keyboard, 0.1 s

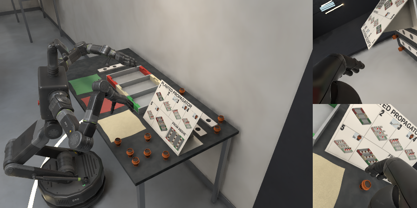R -202 944 1240, 0 100 0, 93 0 36, 96, tips 15 -12 123, 21 106 124, 4 106 125, -13 107 122, -28 104 102. L -157 867 1706, 95 24 20, -22 6 97, 96, tips 15 12 123, 21 -106 124, 4 -106 125, -13 -107 122, -28 -104 102. Base. Camera 1157, 0 59 81, 100 -1 0

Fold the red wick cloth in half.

L> a15 f20 w2 k4 q2 j7
